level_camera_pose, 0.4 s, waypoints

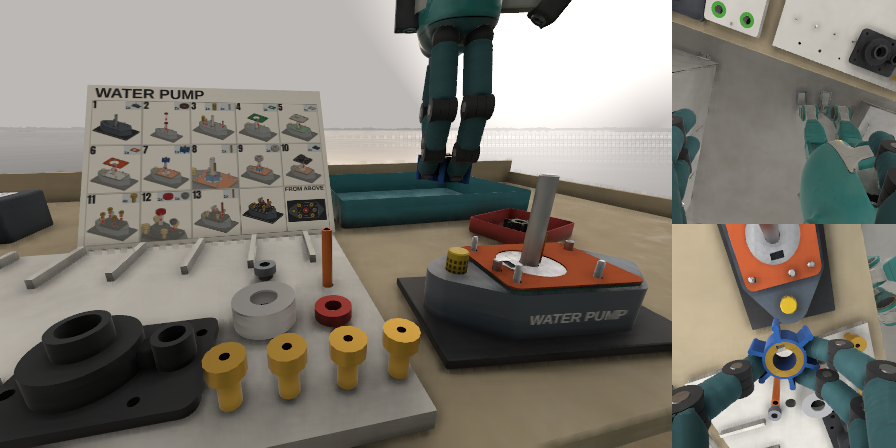R 94 25 268, 0 100 0, -9 0 -100, 21, tips 0 -21 145, 12 21 147, -12 13 146. L -355 -208 -18, 0 100 0, 88 0 48, 126, tips 0 75 145, 12 -74 147, -12 -74 147. Base. Head -29 18. Camera 189, 0 31 95, 100 0 0
R523506317500600500491500400021t500500500i500500500m500500500 L411448246500600500588500548126t500500500i500500500m500500500 B500500500 E500500

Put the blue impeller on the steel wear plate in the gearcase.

R545503317501600499488499401006t500507497i500493497m500494497 L411448245500600500588500548126 E501499
